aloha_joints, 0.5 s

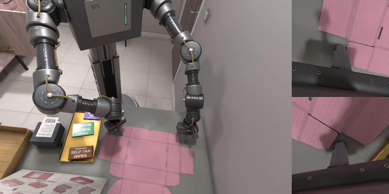R joints 68 19 -103 87 -70 -19 149, 466 -147 16, -1 -1 -100, 15 -99 1, 0. L joints 74 9 -124 40 -33 12 100, 706 172 19, 29 -20 -94, -59 -81 -1, 0. Torso joints 865. Base. Camera 832 -240 874, -47 35 -81, 49 87 9
[1.290, 0.149, -2.161, 0.693, -0.568, 0.207, 1.746, 0.00, 1.190, 0.324, -1.800, 1.525, -1.218, -0.339, 2.605, 0.00, 0.865, 0.000, 0.000, 0.000]

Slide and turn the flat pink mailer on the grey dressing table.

[1.271, 0.137, -2.164, 0.664, -0.555, 0.207, 1.743, 0.00, 1.180, 0.316, -1.808, 1.500, -1.198, -0.342, 2.586, 0.00, 0.865, 0.000, 0.000, 0.000]
